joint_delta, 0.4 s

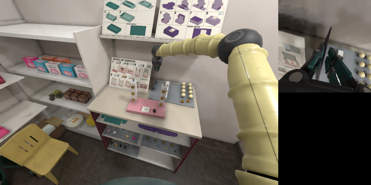R joints 116 13 44 65 100 49 66, 1065 -112 224, 54 -12 -83, -25 -97 -3, 15. Torso joints 678. Base. Camera 136 4 678, 78 4 -63, 5 -100 0

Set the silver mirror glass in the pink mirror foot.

R471492501464498489486501 B500500500
